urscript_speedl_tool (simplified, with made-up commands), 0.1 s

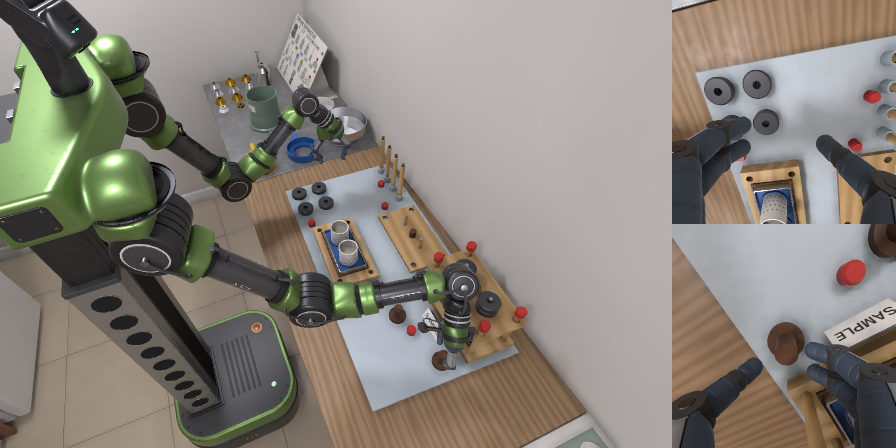R 246 998 414, 0 100 0, 9 0 100, 40, tips 0 -29 146, 12 28 146, -12 29 147. L -48 893 1078, 0 100 0, 100 0 8, 61, tips 0 39 145, 12 -38 147, -12 -39 146. Base. Camera 1085, -3 76 65, 100 4 0

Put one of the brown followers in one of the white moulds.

right: speedl(in_tool([-0.005, 0.005, 0.101, 0.00, 0.00, 0.00]), a=5)
right: rq_move(186)
right: set_thumb([0.000, 0.047, 0.007])
right: set_index([0.000, -0.037, 0.001])
right: set_middle([0.000, -0.044, -0.003])
left: speedl(in_tool([0.000, 0.000, 0.000, 0.00, 0.00, 0.00]), a=5)
left: rq_move(143)
left: set_thumb([0.000, -0.043, 0.000])
left: set_index([0.000, 0.036, 0.001])
left: set_middle([0.000, 0.038, -0.006])
set_base([0.000, 0.000, 0.00])
